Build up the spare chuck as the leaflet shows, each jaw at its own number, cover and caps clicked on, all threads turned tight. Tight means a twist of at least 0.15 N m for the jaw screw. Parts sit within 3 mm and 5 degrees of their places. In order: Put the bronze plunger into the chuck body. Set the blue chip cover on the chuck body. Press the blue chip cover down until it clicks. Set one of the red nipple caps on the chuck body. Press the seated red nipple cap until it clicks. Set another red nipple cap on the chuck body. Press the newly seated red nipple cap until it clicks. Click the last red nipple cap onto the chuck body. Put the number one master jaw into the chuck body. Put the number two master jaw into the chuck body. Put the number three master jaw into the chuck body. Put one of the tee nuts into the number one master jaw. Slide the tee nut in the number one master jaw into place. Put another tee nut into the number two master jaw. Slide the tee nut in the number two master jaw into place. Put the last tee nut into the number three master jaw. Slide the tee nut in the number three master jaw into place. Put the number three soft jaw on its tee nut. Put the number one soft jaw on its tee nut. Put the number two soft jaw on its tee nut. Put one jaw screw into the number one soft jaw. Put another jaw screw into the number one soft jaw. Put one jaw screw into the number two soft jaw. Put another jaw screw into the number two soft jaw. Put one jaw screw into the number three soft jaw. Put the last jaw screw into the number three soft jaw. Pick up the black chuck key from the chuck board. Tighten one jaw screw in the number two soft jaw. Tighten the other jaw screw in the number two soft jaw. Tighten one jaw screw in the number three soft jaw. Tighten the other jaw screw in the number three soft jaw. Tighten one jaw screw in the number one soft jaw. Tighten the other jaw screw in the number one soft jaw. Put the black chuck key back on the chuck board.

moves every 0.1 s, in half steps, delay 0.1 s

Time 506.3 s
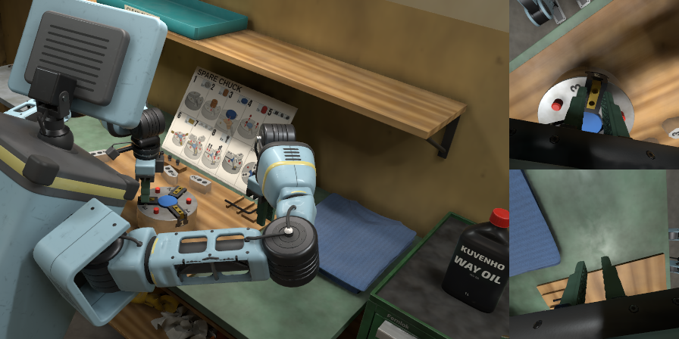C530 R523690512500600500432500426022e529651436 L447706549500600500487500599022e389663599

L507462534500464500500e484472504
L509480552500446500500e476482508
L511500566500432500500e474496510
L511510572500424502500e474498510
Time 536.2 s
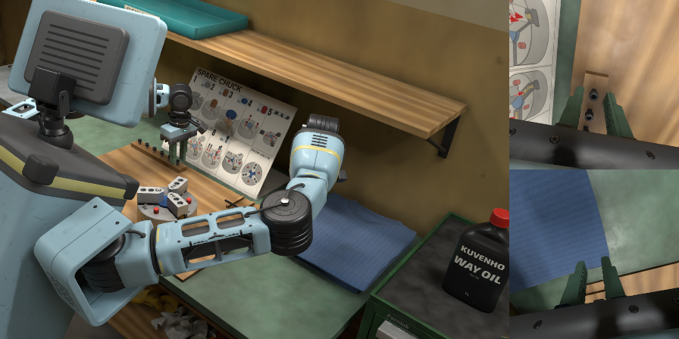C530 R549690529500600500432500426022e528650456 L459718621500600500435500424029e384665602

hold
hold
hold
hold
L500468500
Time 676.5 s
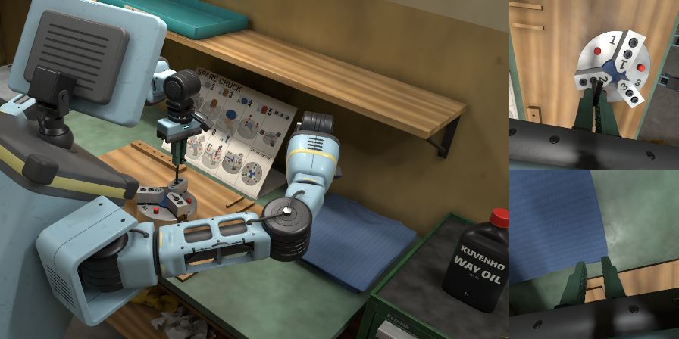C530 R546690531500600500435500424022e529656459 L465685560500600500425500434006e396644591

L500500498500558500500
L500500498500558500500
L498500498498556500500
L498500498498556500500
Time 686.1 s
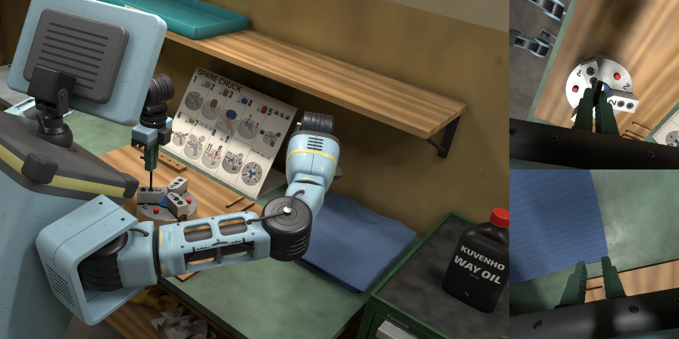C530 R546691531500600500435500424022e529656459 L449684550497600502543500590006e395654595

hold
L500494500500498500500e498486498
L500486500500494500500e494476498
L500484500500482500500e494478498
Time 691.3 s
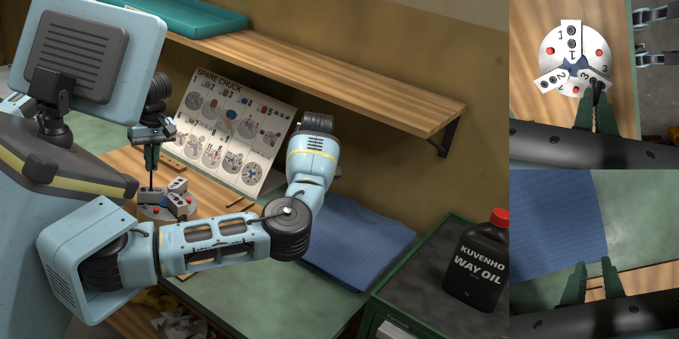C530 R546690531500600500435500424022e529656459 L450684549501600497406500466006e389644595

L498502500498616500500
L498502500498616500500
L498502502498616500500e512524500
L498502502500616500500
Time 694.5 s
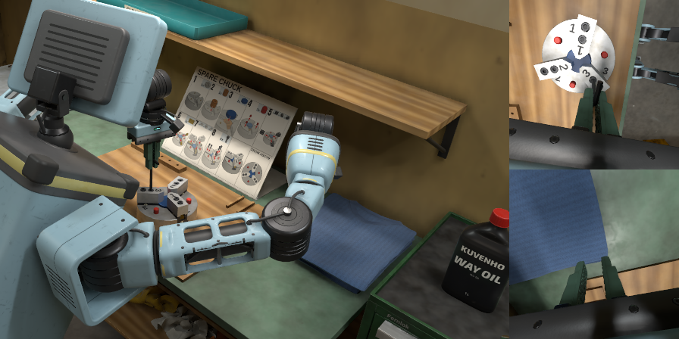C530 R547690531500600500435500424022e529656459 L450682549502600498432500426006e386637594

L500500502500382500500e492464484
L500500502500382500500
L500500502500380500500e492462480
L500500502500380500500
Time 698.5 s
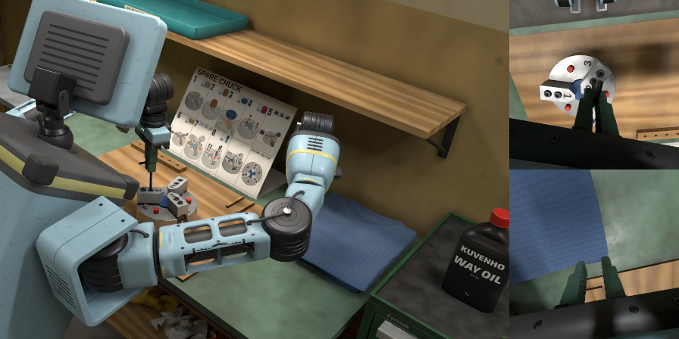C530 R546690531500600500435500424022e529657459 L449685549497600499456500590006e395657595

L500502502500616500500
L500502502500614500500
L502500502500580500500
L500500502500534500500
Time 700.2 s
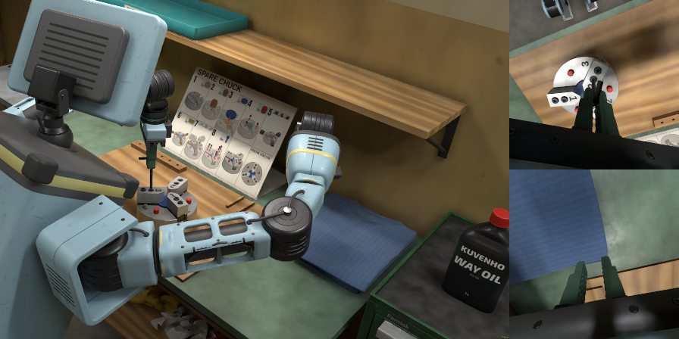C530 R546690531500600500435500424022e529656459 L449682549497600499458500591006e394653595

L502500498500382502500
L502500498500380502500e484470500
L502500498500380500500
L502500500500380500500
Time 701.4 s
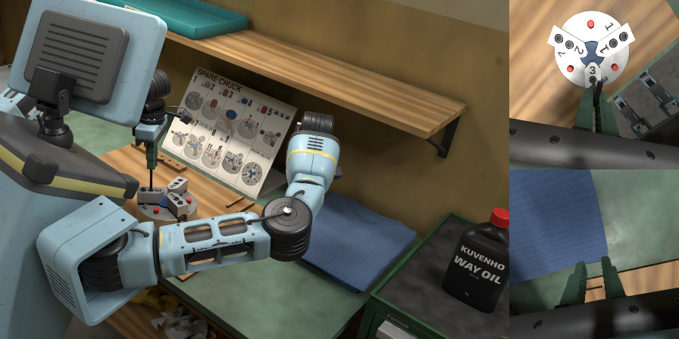C530 R546690531500600500435500424022e529656459 L450682549503600500497500400006e386635593

L500500502500380500500
L498500502500380500500e494462480
L498500502500380502500
L498498502500382500500e494462476
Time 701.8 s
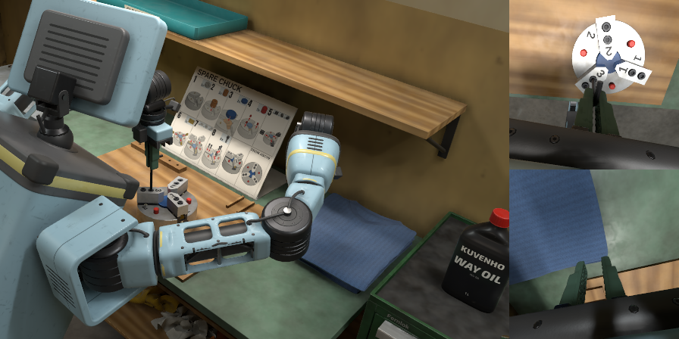C530 R546690531500600500435500424022e529656459 L450683549502600502577500436006e384627589

L498502502500400500500e498486490
L498502500500422500500e506518510
L500506500500454500500e510532518
L500508502500482500500e508526514
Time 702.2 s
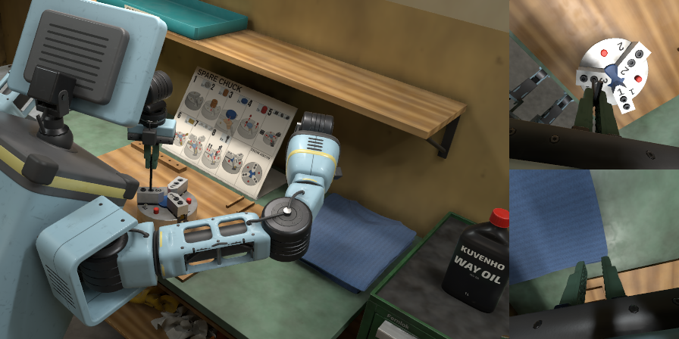C530 R546690531500600500435500424022e529656459 L450683549500600503600500505006e384624587

L500506500500502500500e504516508
L500502498500512500500
L500502500500512500500
hold
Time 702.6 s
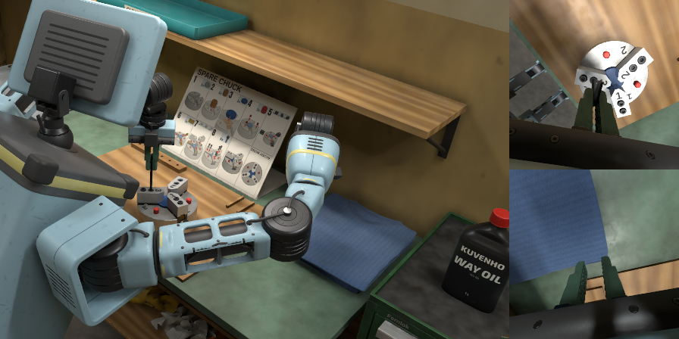C530 R546691531500600500435500424022e529657459 L450684550500600503600500509006e385628589

hold
L500502500500548500500
L502502500500598500500
L502502498500616500500e506530514
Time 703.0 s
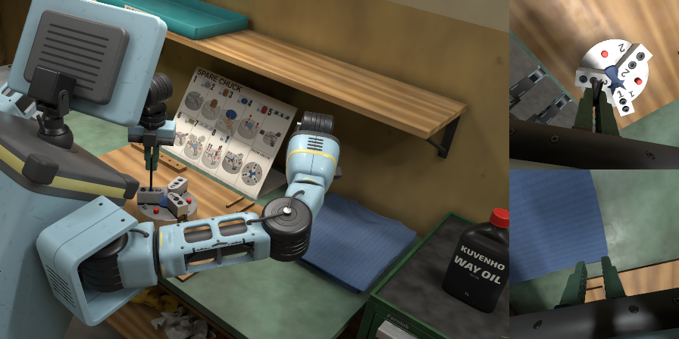C530 R546690531500600500435500424022e529656459 L450684550500600503600500493006e386630590

L502502498500616500500
L502502498500614500500
L502502498498614500500e506532512
L502502498498616500500
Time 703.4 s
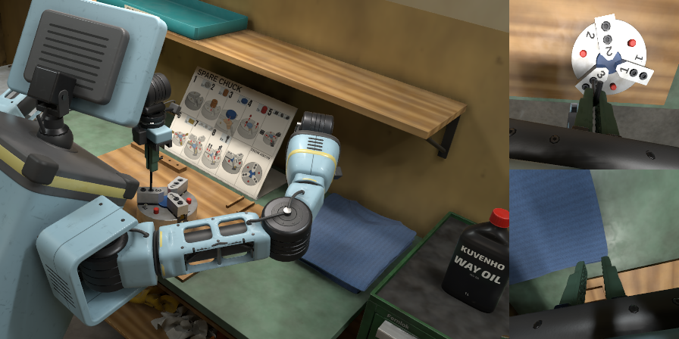C530 R546690531500600500435500424022e529656459 L450684549502600502559500419006e387637593

L500502496500616498500
L500502496500618498500e508532508
L500502498500616500500
L500502498500614500500
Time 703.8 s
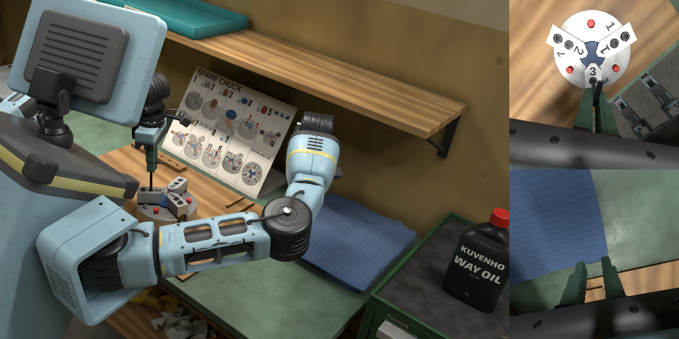C530 R546691531500600500435500424022e529656459 L450685549503600499476500403006e389644595

L498502498500616500500e508526504
L498502498498618500500
L498502498498616500500
L498502500500616498500e510522500
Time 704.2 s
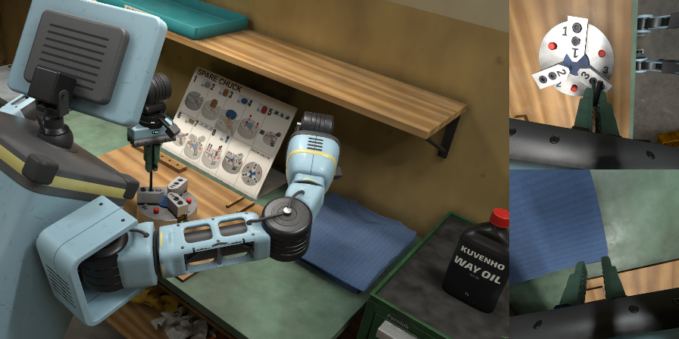C530 R546691531500600500435500424022e529657459 L450685549501600497410500456006e391650596

L498502500500616498500
L498502500500616500500
L498502500500616500500e512518498
L498502502498614500500
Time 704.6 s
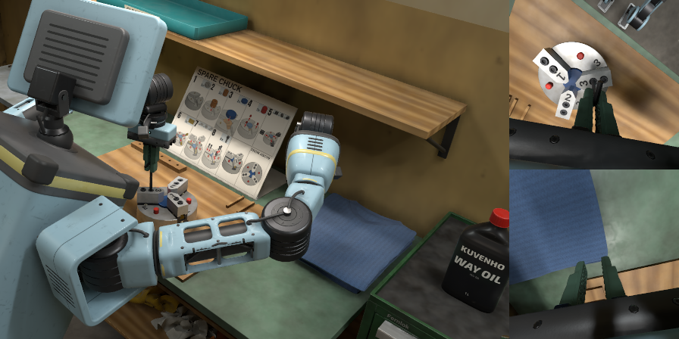C530 R546690531500600500435500424022e529656459 L449685549499600497409500541006e394655596

L498502502498616500500
L500502502500612498500
L500502502500606498500e504504498
L500502502500606500500e496482500
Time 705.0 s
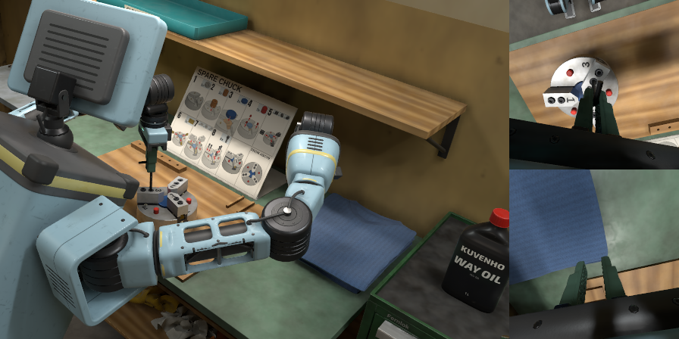C530 R546690531500600500435500424022e529656459 L449685549497600499471500596006e396660595

L500500502500606500500
L500500502500578500500
L502500502500536500500
hold
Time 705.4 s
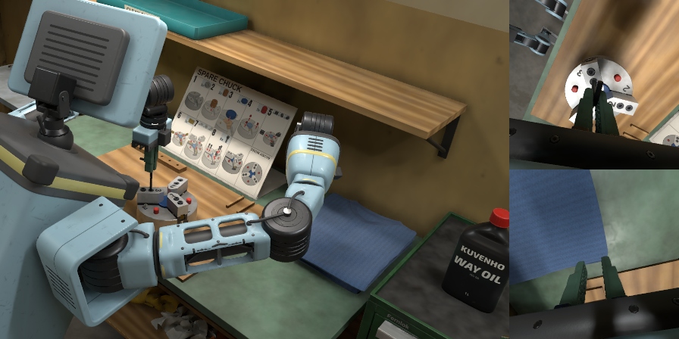C530 R547690531500600500435500424022e529657459 L449685550497600501541500591006e396659595

L500500500
hold
L500496500e494488502
L500488500500496500500e494476500
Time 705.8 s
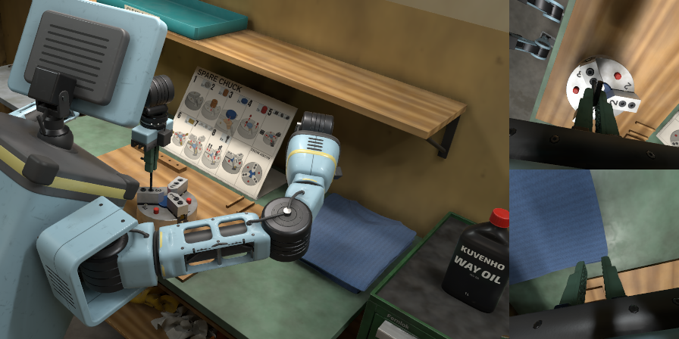C530 R546690531500600500435500424022e529657459 L449685550497600501544500590006e396659595

L500486500500488498500e494478498
L500490500500476498500e494482500
L498496498500448500500
L500496498500412502500
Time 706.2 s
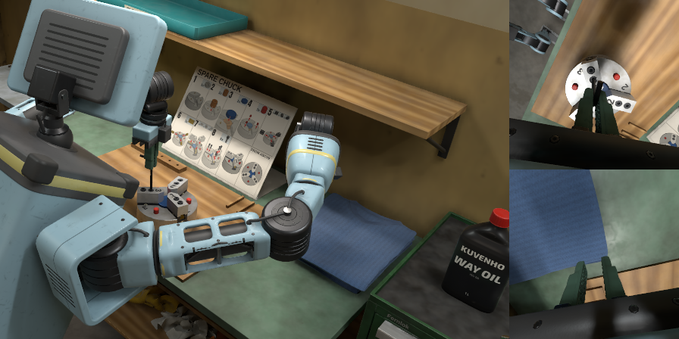C530 R546690531500600500435500424022e529656459 L449683550498600501531500595006e395655595

L500500498500388502500e492482500
L500500498500382500500
L500500496500382500500e482476504
L500498498500380500500
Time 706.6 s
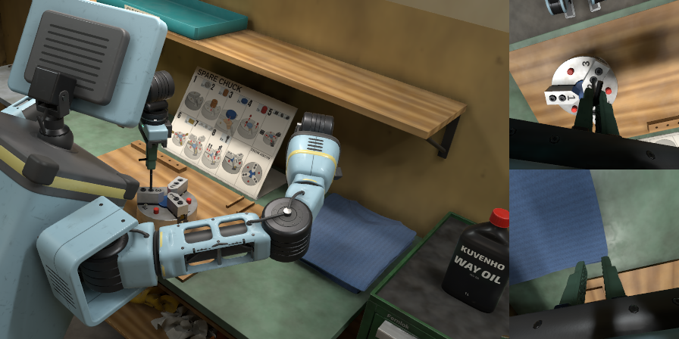C530 R547691531500600500435500424022e529657459 L449683549497600498451500587006e393651595

L502500498500382500500
L502502498500382500500e486472498
L502500498500380500500
L502498500500382500500
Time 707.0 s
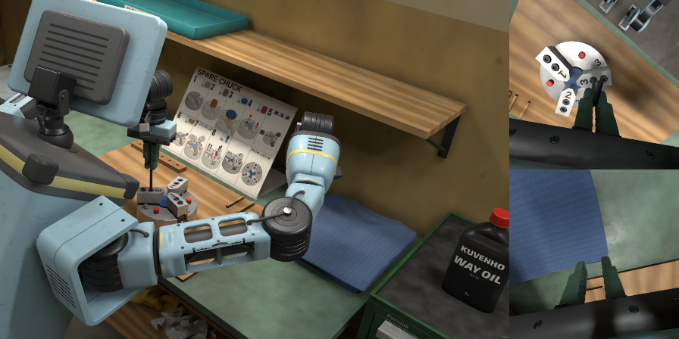C530 R547691531500600500435500424022e529657459 L450683549500600497401500516006e390646595

L502500500498380502500e486470496
L502500500498380502500
L502500502500380500500
L502500502500380500500e488466490
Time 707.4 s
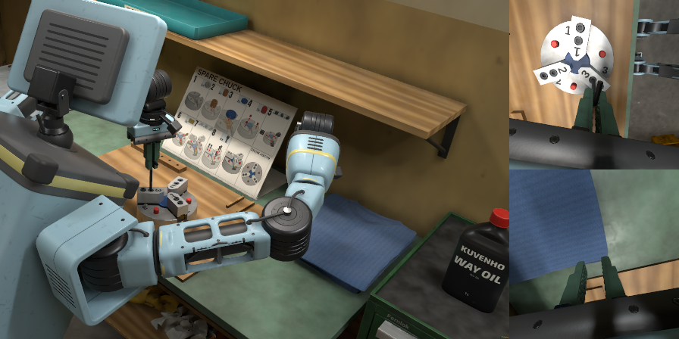C530 R546690531500600500435500424022e529656459 L450683549502600497426500433006e387639594

L502500502500382500500
L500500502500382500500e490462484
L500500502500382502500
L500498502500380500500
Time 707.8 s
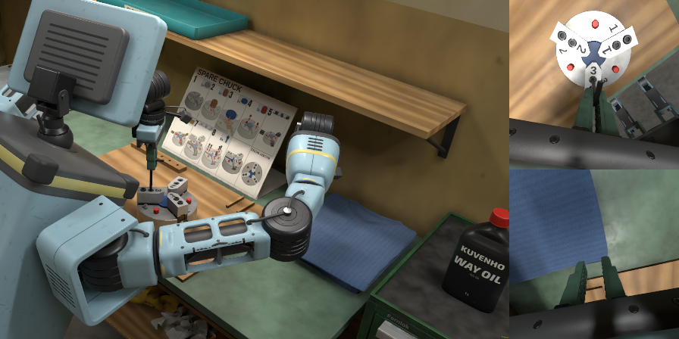C530 R546691531500600500435500424022e529656459 L450683549503600500506500400006e385632592

L500500502500380500500e492462480
L498500502500382500500
L498500502500382500500e494460474
L498500502500380500500
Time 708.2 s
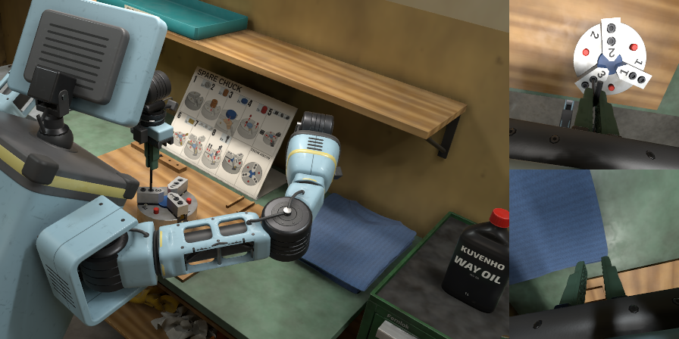C530 R546690531500600500435500424022e529656459 L450683549502600503582500442006e383624588

L498500500500396500500e500482486
L498502500500420500500e506512506
L500506500500452500500e508528518
L500508502500480500500e508526516
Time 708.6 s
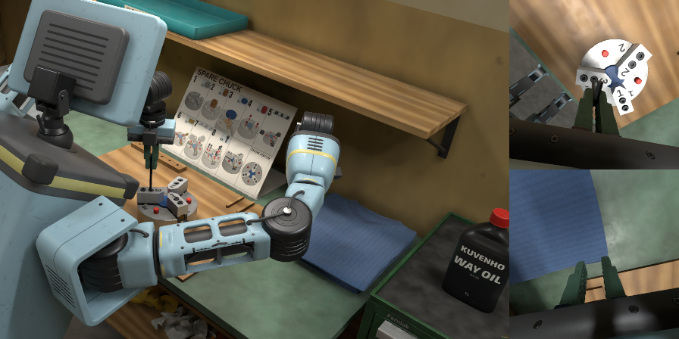C530 R546691531500600500435500424022e529656459 L450683550500600503600500508006e383620585

L500506500500500500500e506520512
L500504498500512500500e504520512
L500502500500512500500
L500500500
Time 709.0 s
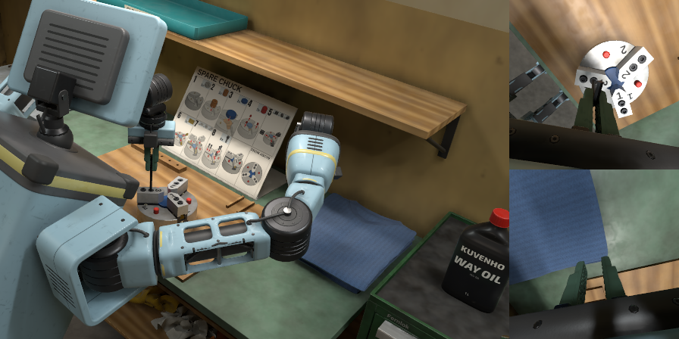C530 R546691531500600500435500424022e529656459 L450684550500600503600500507006e385626588

hold
hold
L502500500500548500500
L502502500500596500500
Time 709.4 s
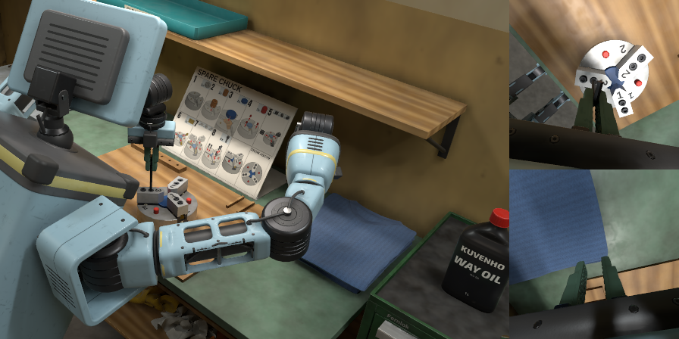C530 R546690531500600500435500424022e529656459 L450684550500600503600500502006e385626588

L502502498498614500500
L502502498498614500500e504532516
L502502496500616500500
L502502496500614500500
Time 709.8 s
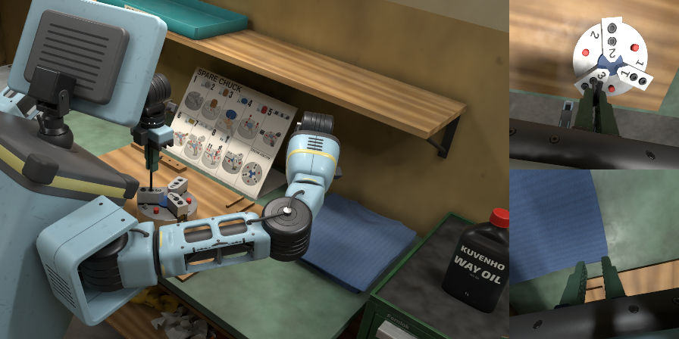C530 R546690532500600500435500424022e529656459 L450685550502600502568500426006e386633592

L500502496498614500500e506532512
L500502498498612500500
L500502498500592500500
L500502498500570500500
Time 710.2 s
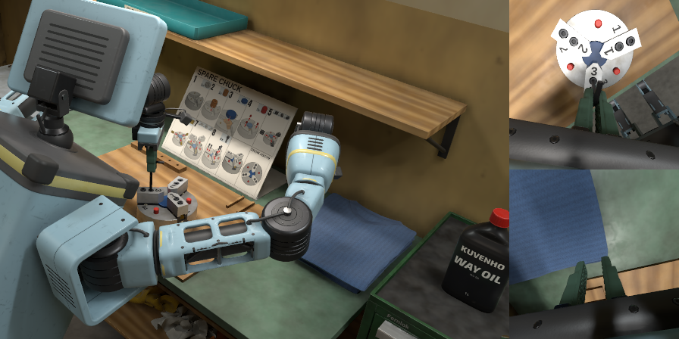C530 R546690531500600500435500424022e529656459 L450685549503600500491500400006e387640595

L500502498500558500500
L500502498498558500500e504512502
L500502498498558500500
L500502498500558500500
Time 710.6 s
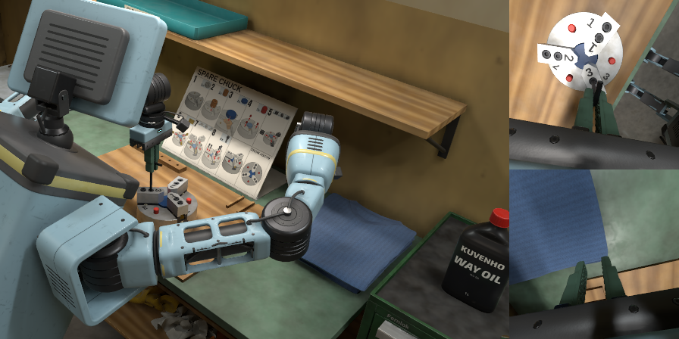C530 R546691531500600500435500424022e529656459 L450685549503600498448500415006e389644595

L500502498500558500500
L500502498500558500500
L500502498498558500500e504512502
L498502498498558498500
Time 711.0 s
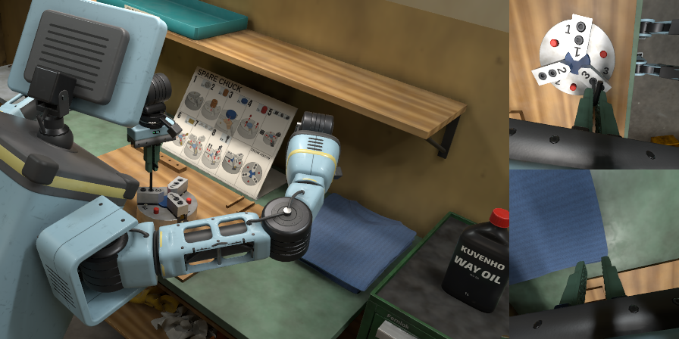C530 R546690531500600500435500424022e529656459 L450685549501600498416500445006e390647596

L498502498500558498500
L500502498500556500500e504508500
L500502500500556500500e500488496
L500502500498558500500e498490498
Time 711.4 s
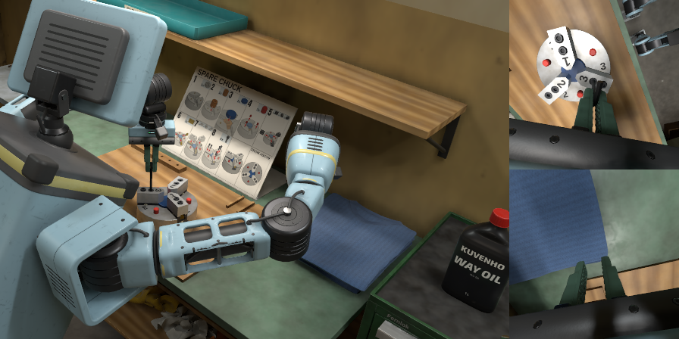C530 R546691531500600500435500424022e529656459 L450685549500600497401500485006e391649596

L498502500498558500500
L498504500500558500500
L498504500500558500500e500494498
L500504500500558500500e494482498
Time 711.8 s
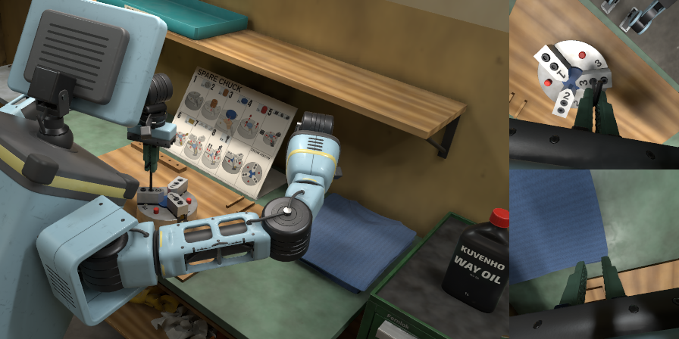C530 R547691531500600500435500424022e529656459 L450685549499600497404500529006e391649596

L500504500500558500500
L500504500500554500500
L500504500500542500500
L500504500500528500500e500500500
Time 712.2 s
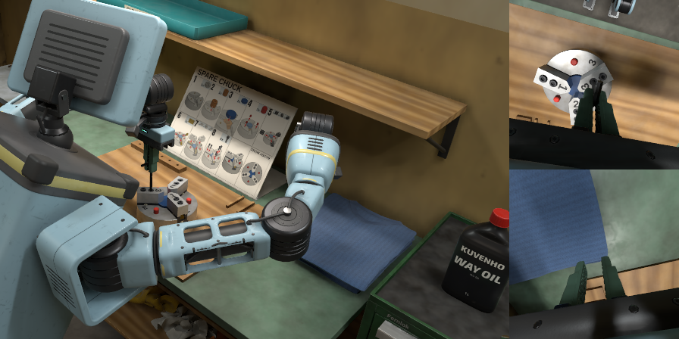C530 R546690531500600500435500424022e529656459 L449685549498600498423500564006e391648595

L500504500500520500500e494488500
L500504502500520500500e492486500
L500504502500520500500
L500504500500520500500e500500500
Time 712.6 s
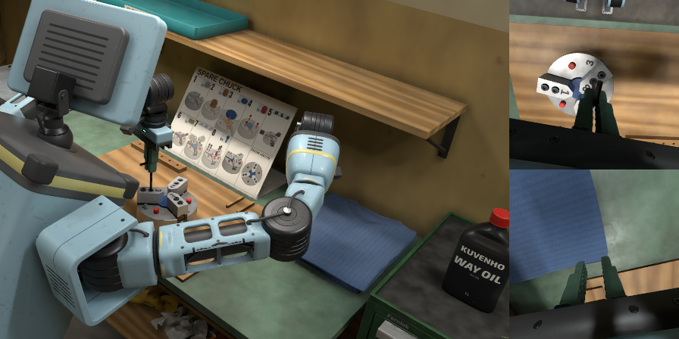C530 R546691531500600500435500424022e529656459 L449685549497600498435500576006e391646595

L500504500500520498500
L500500500500498500500
hold
hold
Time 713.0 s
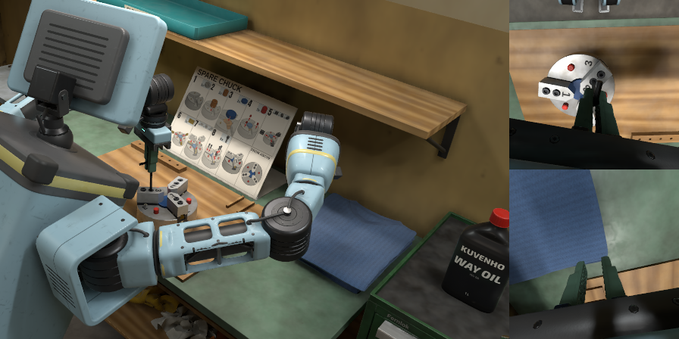C530 R546690531500600500435500424022e529656459 L449685549497600498439500579006e391646595

hold
hold
L500488500500498500500
L500478500498494500500
L500480500500484498500
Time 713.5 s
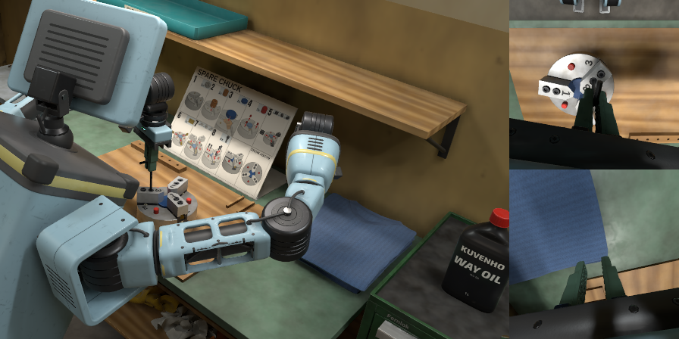C530 R546690531500600500435500424022e529656459 L449683549497600498438500578006e391646595

L500488500500468500500
L500494500500438500500
L498498502500410500500e484474498
L498500504500396500500
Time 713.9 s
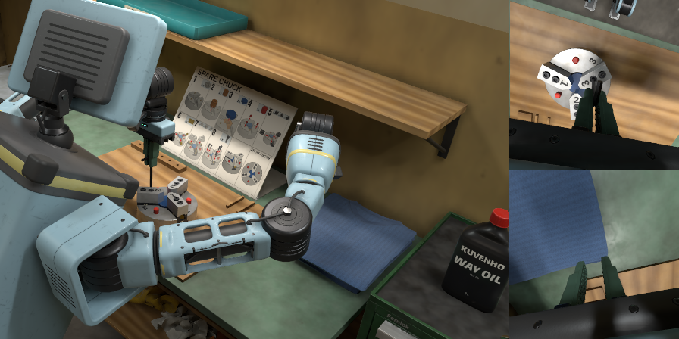C530 R547691531500600500435500424022e529656459 L449681549499600497415500552006e390643595

L498500502500394500500e482470496
L498500502500394502500
L498498504500394502500
L498500504500394500500e482468492
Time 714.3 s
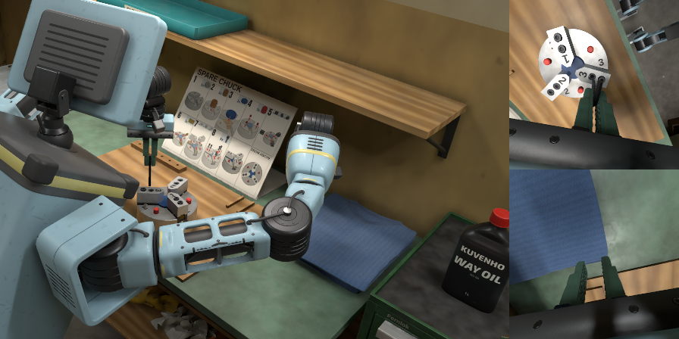C530 R546690531500600500435500424022e529656459 L449681550500600497403500475006e386637594

L500500504500394500500
L498500502500394500500
L498500504500392500500e486468488
L498500506500394500500
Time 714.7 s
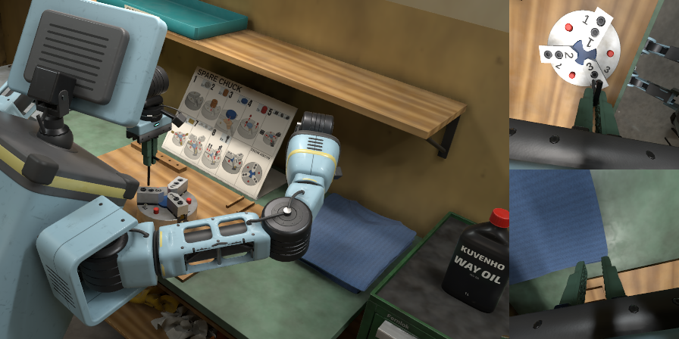C530 R546690531500600500435500424022e529656459 L448681550503600499450500413006e382631592

L496500506500394500500e486464482
L496500504500394500500
L498500504500394500500e490464478
L498500504500396500500
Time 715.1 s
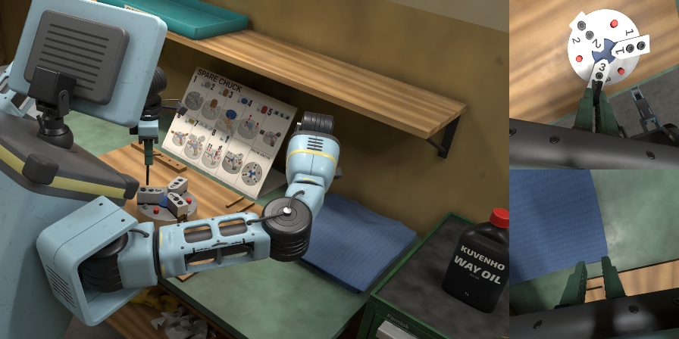C530 R546691531500600500435500424022e529657459 L448681551503600501528500404006e379623589

L498500502500400500500e498486490
L498502500500414500500e508516510
L500504502500434500500e510534522
L500502502498460500500
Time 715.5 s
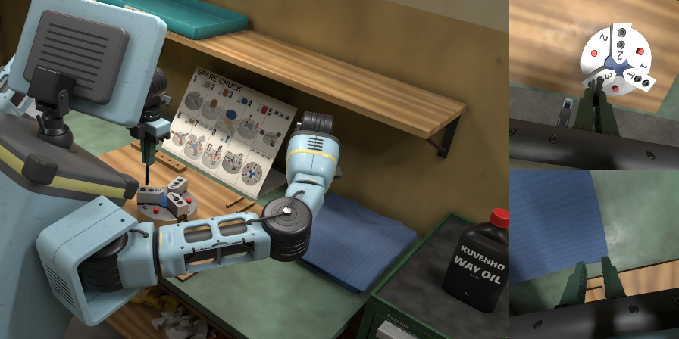C530 R546690531500600500435500424022e529656459 L447681552502600503583500444006e379621587

hold
L500498498500498500500
L500500500
L500502500e502504502
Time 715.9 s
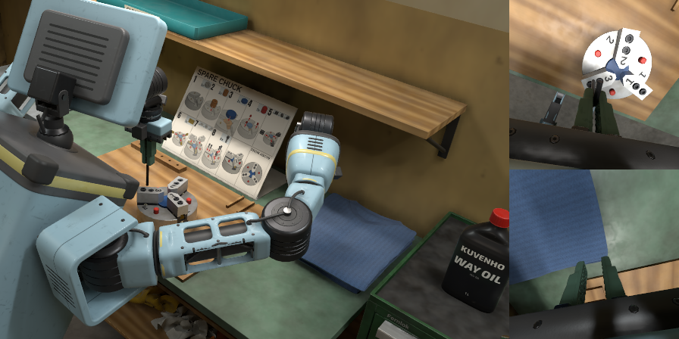C530 R546690531500600500435500424022e529656459 L447681552502600502589500454006e380623589

L494502494e502510506
L488502486e502510506
L488500486e502510506
L492498490e504512506
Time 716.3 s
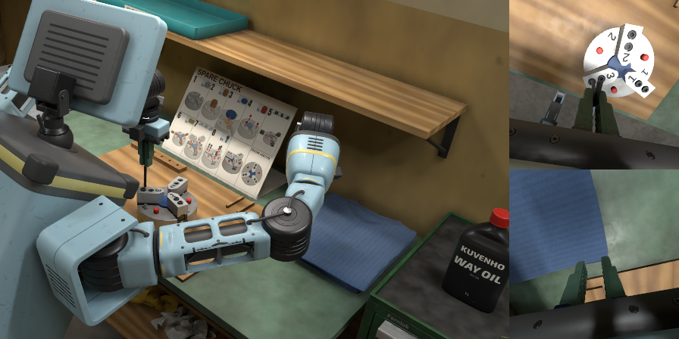C530 R546690531500600500435500424022e529656459 L446682550502600502589500454006e380625590

L496500496e504510504
L500504500
L502506500
L500506500500502500500
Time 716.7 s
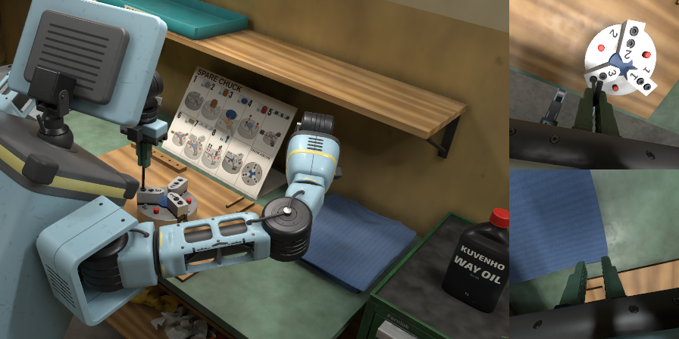C530 R546691531500600500435500424022e529656459 L445682549502600502589500454006e380627591

L500506500502512500500
L500504500500520500500
L500502500500516500500
hold
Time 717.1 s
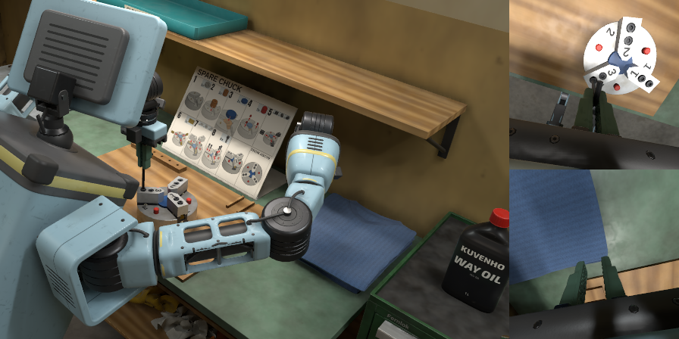C530 R546690531500600500435500424022e529656459 L445683549502600503584500446006e381628591

hold
hold
L502502500500546500500
L502502498500594500500e506528514
L502502498500610500500
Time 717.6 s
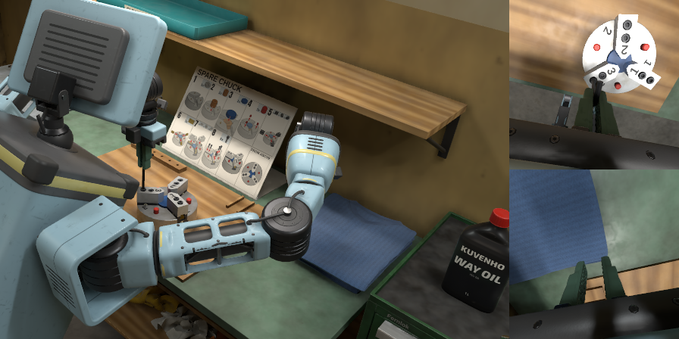C530 R546690531500600500435500424022e529656459 L445683549502600503575500434006e381630592

L502502498500610500500
L500502498500610500500e508532512
L500502498498612500500
L500502498500610500500
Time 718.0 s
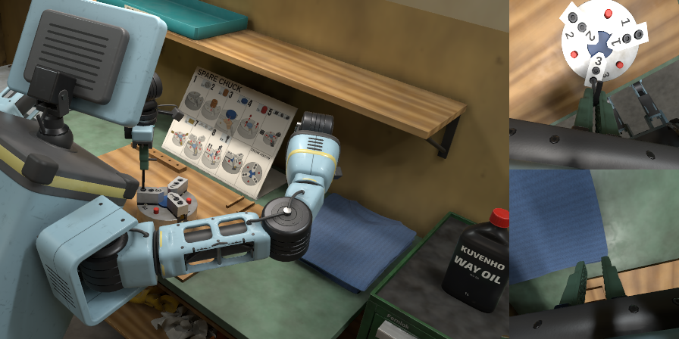C530 R546690531500600500435500424022e529656459 L446683549503600500501500400006e383637595

L500502498500610500500e508528508
L498502498500610500500
L498502498500612500500
L498502498500612500500e512528504
